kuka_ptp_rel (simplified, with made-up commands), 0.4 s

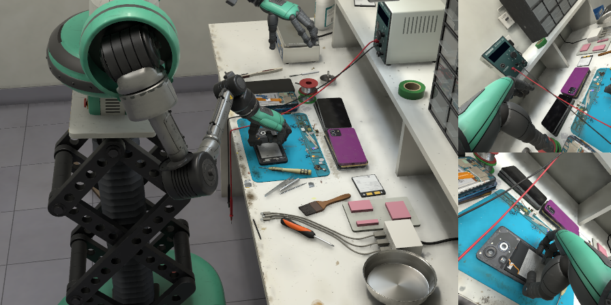R joints 23 14 -68 106 -11 -84 66, 359 62 775, 0 0 -100, 100 6 0, 21, tips 17 22 107, 17 72 108, 6 44 74, -10 40 66, -22 39 59. L joints -14 114 -8 127 6 -2 88, 446 242 974, 25 -18 -95, -77 55 -31, 96, tips 15 12 123, 21 -106 124, 4 -106 125, -13 -107 122, -28 -104 102. Torso joints 295. Base. Camera 75 -1509 1888, 9 81 -58, 99 -12 -1

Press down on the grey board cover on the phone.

R: PTP_REL {A1 1.59, A2 -6.54, A3 -2.20, A4 -6.15, A5 -1.39, A6 -0.86, A7 1.55}
R: GRIP(21.1)
L: PTP_REL {A1 -0.31, A2 -0.07, A3 0.22, A4 -0.04, A5 -0.04, A6 -0.09, A7 -0.04}
